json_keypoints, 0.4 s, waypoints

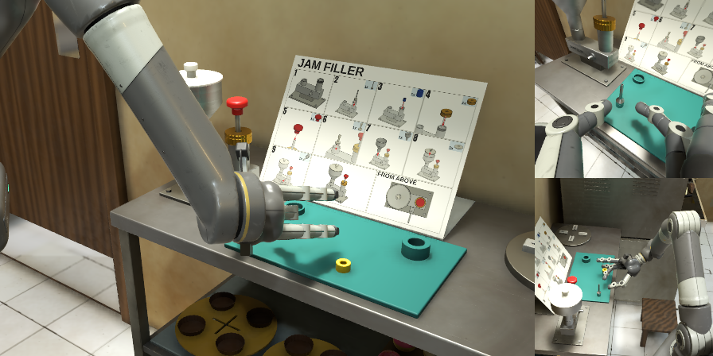R 564 -144 86, 41 77 -49, 89 -44 6, 39, tips 0 -32 176, 30 124 157, 0 30 178, -30 124 157. Base. Camera 261 -991 562, 32 85 -41, 93 -36 -1
{"arm": {"points": [515.0, -236.6, 144.8, 537.9, -131.4, 84.1, 590.7, -157.5, 87.5], "thumb": [0.0, -32.3, 175.5], "index": [30.3, 124.4, 157.2], "middle": [0.0, 30.0, 177.8], "ring": [-30.3, 124.2, 157.4]}, "base": [0.0, 0.0, 0.000]}

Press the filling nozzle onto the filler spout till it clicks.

{"arm": {"points": [520.6, -221.1, 136.9, 547.4, -117.9, 76.4, 592.2, -140.0, 79.3], "thumb": [0.0, -28.2, 175.5], "middle": [0.0, 26.0, 177.8], "ring": [-30.3, 123.8, 157.8]}, "base": [0.1, 0.0, 0.000]}
